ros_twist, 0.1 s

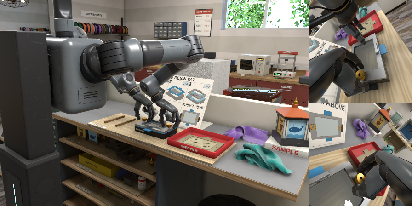R 511 -138 65, -2 0 -100, 45 -89 -1, 38, tips 17 20 123, 26 74 124, 6 75 124, -13 40 66. L 504 21 66, -1 -1 -100, -39 92 0, 38, tips 17 -20 123, 26 -74 125, 6 -74 125, -13 -41 66. Base. Camera -472 -839 473, 75 61 -24, 63 -77 2

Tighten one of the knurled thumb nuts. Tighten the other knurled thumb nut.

right_twist: {linear: {x: 0.001, y: 0.001, z: 0.005}, angular: {x: 0.00, y: 0.00, z: 0.00}}
right_gripper: {position: 0.038}
right_thumb: {thumb_x: 0.000, thumb_y: 0.000, thumb_z: 0.000}
right_index: {index_x: 0.000, index_y: 0.000, index_z: 0.000}
right_middle: {middle_x: 0.000, middle_y: 0.000, middle_z: 0.000}
right_ring: {ring_x: 0.000, ring_y: 0.000, ring_z: 0.000}
left_twist: {linear: {x: -0.003, y: 0.000, z: 0.001}, angular: {x: 0.00, y: 0.00, z: 0.00}}
left_gripper: {position: 0.038}
left_thumb: {thumb_x: 0.000, thumb_y: 0.000, thumb_z: 0.000}
left_index: {index_x: 0.000, index_y: 0.000, index_z: 0.000}
left_middle: {middle_x: 0.000, middle_y: 0.000, middle_z: 0.000}
left_ring: {ring_x: 0.000, ring_y: 0.000, ring_z: 0.000}
cmd_vel: {linear: {x: 0.000, y: 0.000}, angular: {z: 0.00}}
